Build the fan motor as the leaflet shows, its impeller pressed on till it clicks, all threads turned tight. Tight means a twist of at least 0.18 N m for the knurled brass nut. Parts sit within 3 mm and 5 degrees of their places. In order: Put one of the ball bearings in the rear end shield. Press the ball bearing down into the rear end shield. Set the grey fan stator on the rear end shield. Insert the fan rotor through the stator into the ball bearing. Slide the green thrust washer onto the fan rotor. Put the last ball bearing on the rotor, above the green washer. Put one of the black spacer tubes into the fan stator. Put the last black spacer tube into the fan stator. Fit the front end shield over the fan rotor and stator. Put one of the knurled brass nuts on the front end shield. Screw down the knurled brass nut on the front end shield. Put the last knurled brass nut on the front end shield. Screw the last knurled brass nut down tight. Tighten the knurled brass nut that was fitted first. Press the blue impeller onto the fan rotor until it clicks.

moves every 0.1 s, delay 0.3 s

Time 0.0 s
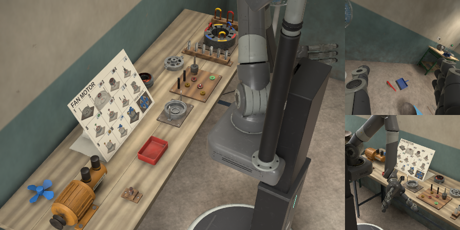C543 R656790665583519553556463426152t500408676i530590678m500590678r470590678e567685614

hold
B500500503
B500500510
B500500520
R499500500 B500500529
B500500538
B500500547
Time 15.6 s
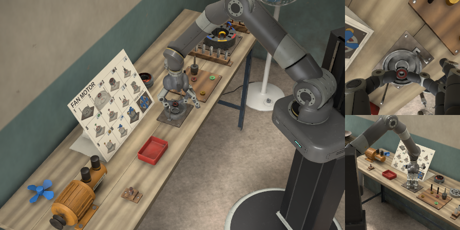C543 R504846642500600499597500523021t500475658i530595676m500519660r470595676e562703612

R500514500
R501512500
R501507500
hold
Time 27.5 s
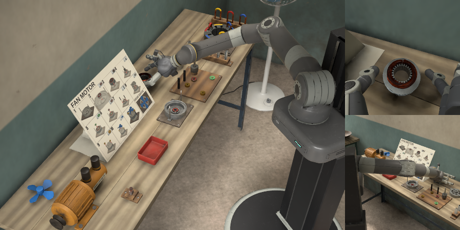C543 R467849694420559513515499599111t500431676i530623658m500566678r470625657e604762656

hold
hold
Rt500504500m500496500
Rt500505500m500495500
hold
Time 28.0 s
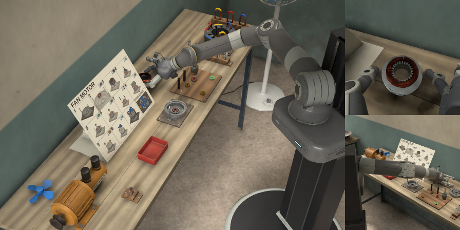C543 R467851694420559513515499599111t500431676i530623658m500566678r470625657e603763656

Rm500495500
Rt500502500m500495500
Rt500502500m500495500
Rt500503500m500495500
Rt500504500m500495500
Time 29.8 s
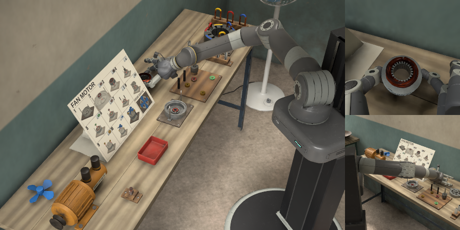C543 R467851694420559513515499599086t500443676i530611668m500552678r470614666e603763656

R501482500i500496502r500493504
R500465501i500496502r500493504
R503451499
R508446494500499501500i500496502r500496502e515460501
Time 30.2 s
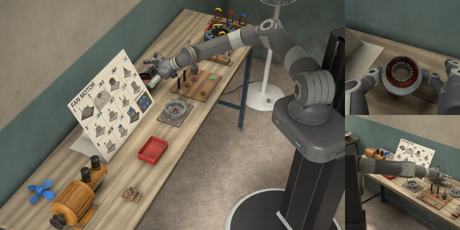C543 R467850694421559512515499599086t500443676i530604672m500552678r470606671e603760656

R512452490500498500500e521465500
R511468490500498500500e514477500
R508483492i500497501r500498501e510488500
R507492493499498501500e506492500
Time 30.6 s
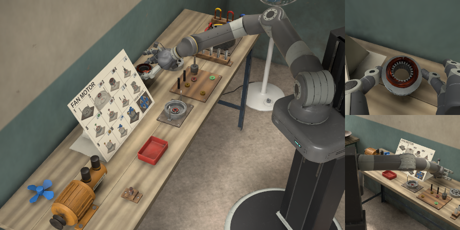C543 R469832692420559512514499599086t500443676i530600674m500552678r470599675e608744656

R507491493e503489499
R508491493500499500500i500498501e501486498
R508491493501499500500e501484497
R507491494e500485497
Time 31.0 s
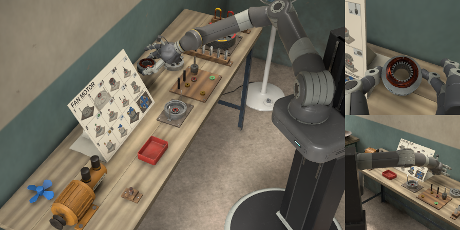C543 R472826689420559510512499599086t500443676i530597676m500552678r470597676e611739656

R508492494500498500500e500487497
R508491493e500485496
R508492493e500485496
R509494492499499500500e500486496
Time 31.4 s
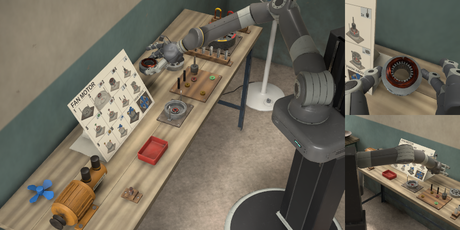C543 R475824686420559509510499599086t500443676i530595676m500552678r470597676e612732654

R509496492499498500500e500488496
R509496492e500488496
R509496492500499501500e500488496
R509496492500498500500e500488496
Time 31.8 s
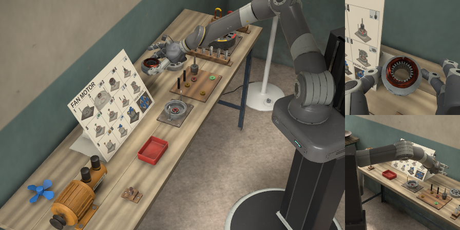C543 R478822683420559507508499600086t500443676i530595677m500552678r470597676e612726652

R509496493e499489496
R509496492500499500500e499488495
R509496492500499501500e499489495
R510495490500498501500e499488495
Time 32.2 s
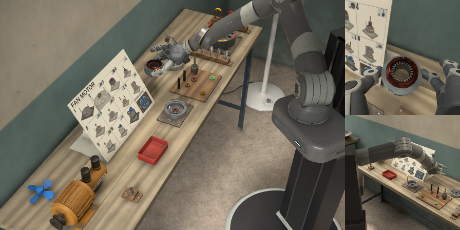C543 R481822680420559505506499600086t500443676i530595677m500552678r470597676e613722651

R520496482500496500500e501478490
R531496471500495500500e502469485
R536496464500494500500e502467482
R535496462500492500500e495467479
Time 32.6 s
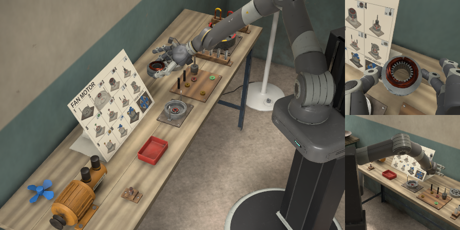C543 R485821676419559503504499600086t500443676i530595677m500552678r470597676e613715648

R529498459500490500500e486469477
R521497456500487500500e479474478
R514499456499486500500e476481481
R509502462499487499500e475489484
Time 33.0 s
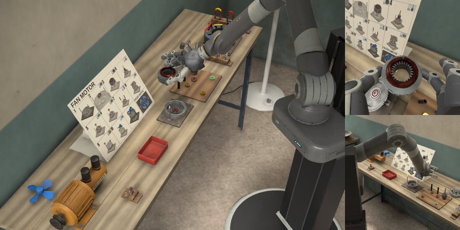C543 R498821663419559497495499600086t500443676i530595677m500552678r470597676e614705642

R505508476499492499500e477498491
R502511489500496500500e481504497
R502508497e488505500
hold
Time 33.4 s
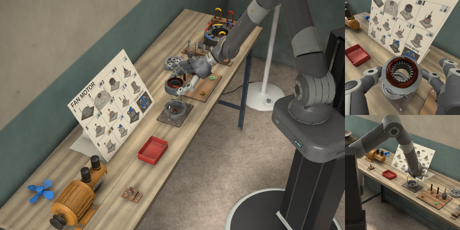C543 R505822645421559482477499597086t500443676i530595677m500552678r470597676e605696634

hold
hold
R501497499
hold
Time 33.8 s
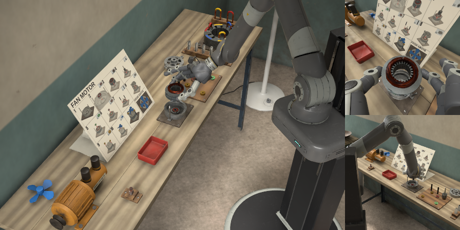C543 R505826643422559479474499596086t500443676i530595677m500552678r470597676e600698634

R501501499
R501510499e489508502
R501520500e484515505
R501528500
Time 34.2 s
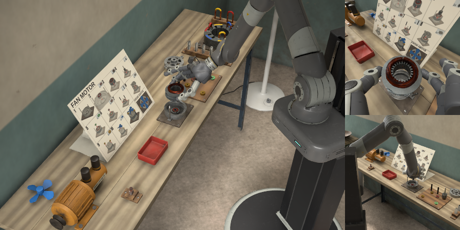C543 R505826643422559479474499596086t500443676i530595677m500552678r470597676e600698634

R502528500
R503523500
R502517500
R501511499
